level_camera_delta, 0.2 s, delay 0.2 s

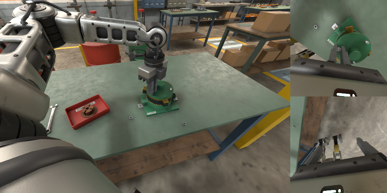R 347 204 46, 0 100 0, 83 0 -56, 110. L 30 309 370, 0 100 1, 65 -1 76, 12. Base. Head 34 43. Camera 1271, 0 68 73, 100 0 0

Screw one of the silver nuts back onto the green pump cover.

R500500500 L499500499500581501488 B500500500
